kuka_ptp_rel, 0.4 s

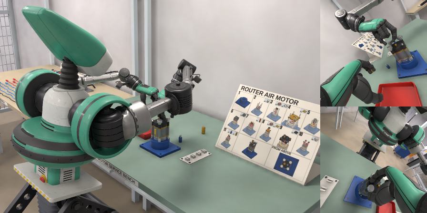R joints 104 6 -89 49 126 -115 -117, 496 -17 156, -1 -1 -100, -98 20 0, 28, tips 15 26 125, 24 68 125, 6 68 125, -10 40 66, -22 39 59. L joints 77 57 -67 93 116 -50 -47, 567 144 121, 15 -31 -94, -37 86 -34, 68, tips 15 -5 125, 24 -88 125, 6 -88 125, -10 -40 66, -22 -39 60. Torso joints 229. Base. Camera -512 -1039 722, 64 68 -34, 73 -68 1

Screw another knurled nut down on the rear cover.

R: PTP_REL {A1 -0.13, A2 -0.19, A3 -0.03, A4 -0.21, A5 -0.13, A6 0.07, A7 -0.09}
R: GRIP(14.8)
R: SET_thumb({thumb_x 0.0, thumb_y 2.5, thumb_z 0.0})
R: SET_index({index_x 0.0, index_y -5.0, index_z 0.0})
R: SET_middle({middle_x 0.0, middle_y -4.5, middle_z 0.1})
L: PTP_REL {A1 -0.04, A2 0.06, A3 0.03, A4 0.01, A5 0.07, A6 -0.01, A7 -0.08}
L: GRIP(68.2)
